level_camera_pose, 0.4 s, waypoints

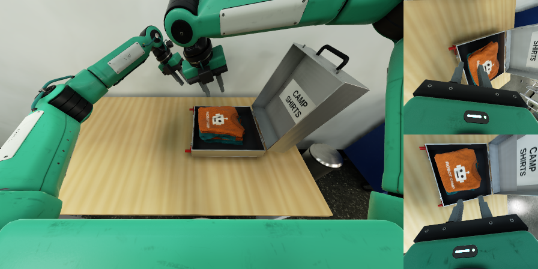R 42 246 394, 36 90 25, 93 -37 -1, 37. L -84 341 620, 53 85 3, 79 -48 -38, 34. Base. Head 0 50. Camera 577, 0 77 64, 100 0 0
R511561348536590525593463499037 L479585405553585503579452462034 B500500500 E500500

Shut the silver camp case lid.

R542535351526589536596472499040 L469592411557582509561465429031
